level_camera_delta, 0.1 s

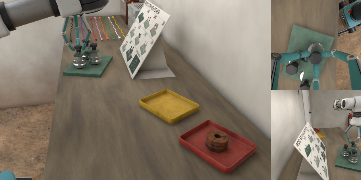R -251 354 1092, 0 100 0, -94 0 35, 33, tips 0 -24 198, 19 12 199, -19 11 198. Base. Camera 465, 0 46 89, 100 0 0

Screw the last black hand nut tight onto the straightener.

R500499500500432500503t500499500i503501500m498501500 B500500500
